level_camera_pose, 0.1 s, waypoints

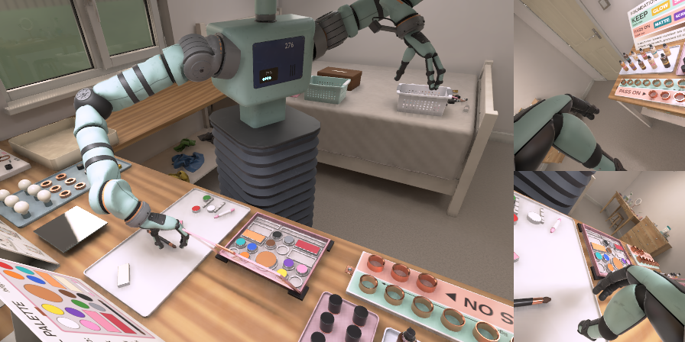R -248 573 565, 1 100 0, 99 -1 11, 40, tips 12 13 105, 20 65 105, 5 65 105. L 387 232 762, 0 100 0, -52 0 85, 81, tips 13 10 103, 18 -89 104, 3 -90 105. Base. Camera 642, -2 53 84, 100 4 0
R438643391501600500599499511040t500500500i500500500m500500500 L597558441500600500448500585081t500500500i500500500m500500500 B500500500

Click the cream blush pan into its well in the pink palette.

R413647381500600500595500530040t500499500i500501500m500501500 L597558441500600500447500585081 B500500501
